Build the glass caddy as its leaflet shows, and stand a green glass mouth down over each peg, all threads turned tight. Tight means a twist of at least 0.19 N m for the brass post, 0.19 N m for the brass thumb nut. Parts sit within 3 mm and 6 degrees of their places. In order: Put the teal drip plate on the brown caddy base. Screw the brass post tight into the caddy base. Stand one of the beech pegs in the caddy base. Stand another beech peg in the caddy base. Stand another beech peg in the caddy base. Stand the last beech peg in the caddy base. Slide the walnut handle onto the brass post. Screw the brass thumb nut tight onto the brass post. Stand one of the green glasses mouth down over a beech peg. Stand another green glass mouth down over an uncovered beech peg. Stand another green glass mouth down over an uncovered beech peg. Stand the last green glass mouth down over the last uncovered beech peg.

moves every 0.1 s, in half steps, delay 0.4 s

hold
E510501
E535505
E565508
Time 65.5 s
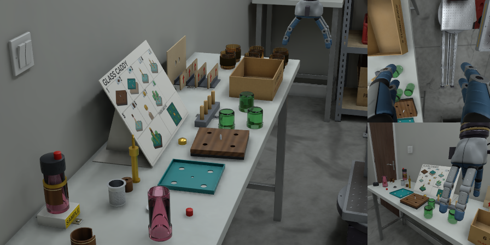C524 R605654765500600500594500466126t518426647i518574647m482574647r482426647e686543762

E586511
E586511
E563508
hold
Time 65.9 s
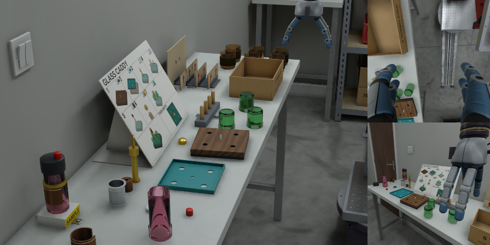C524 R605654765500600500594500466126t518426647i518574647m482574647r482426647e686543762

hold
hold
hold
hold
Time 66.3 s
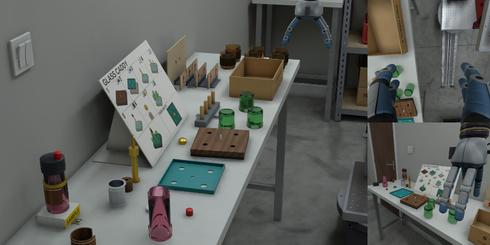C524 R605654765500600500594500466126t518426647i518574647m482574647r482426647e686543762

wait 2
B502500498
B506500494
B512500489
B519501483
B525501477
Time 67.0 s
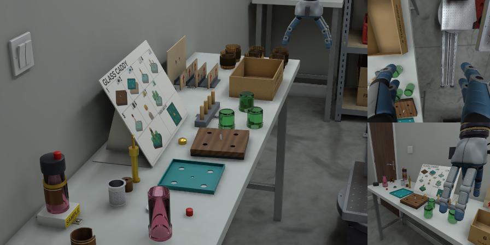C524 R605654765500600500594500466126t518426647i518574647m482574647r482426647e686543762

B531501472
B536503467
B541505462
B546505457
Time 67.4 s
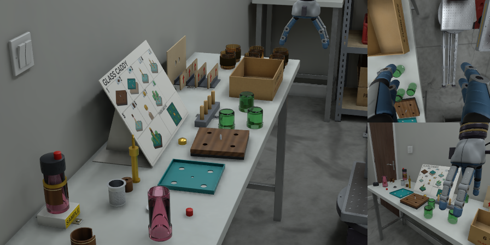C524 R601654765500600500593500463126t518426647i518574647m482574647r482426647e683543759

B551507453
B556511450
B560514446
B562516443
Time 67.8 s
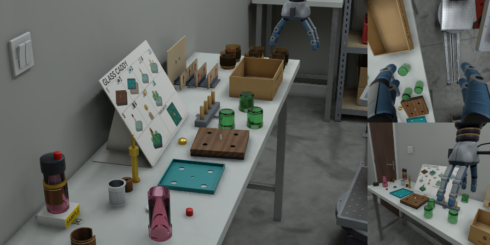C524 R592654762500600500589500455126t518426647i518574647m482574647r482426647e672543749

B564520440
B566524438
B567527437
B566530436
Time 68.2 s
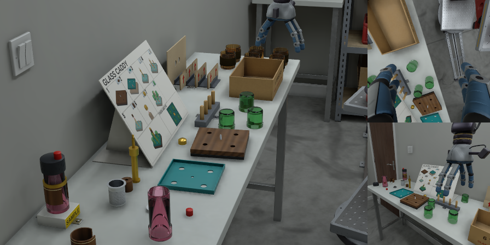C524 R578654759500600500581500442126t518426647i518574647m482574647r482426647e656543734

B564534435
B563537434
B560539434
B556542435
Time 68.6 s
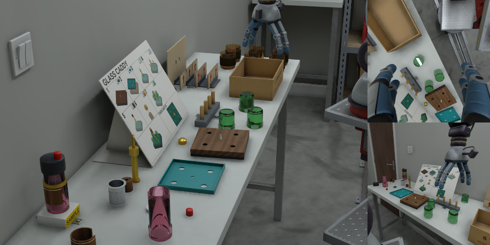C524 R566654755500600500569500428126t518426647i518574647m482574647r482426647e638543717

B552543437
B549543439
B544542440
B539542443
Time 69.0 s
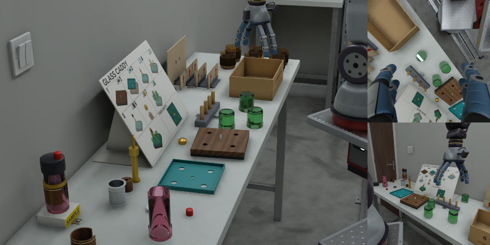C524 R558654752500600500554500416126t518426647i518574647m482574647r482426647e621543700

B534540446
B530538450
B525535453
B521532457
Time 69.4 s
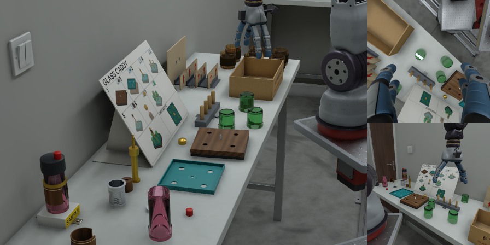C524 R556654750500600500538500407126t518426647i518574647m482574647r482426647e608543687

B518529462
B515526467
B512522472
B509517477
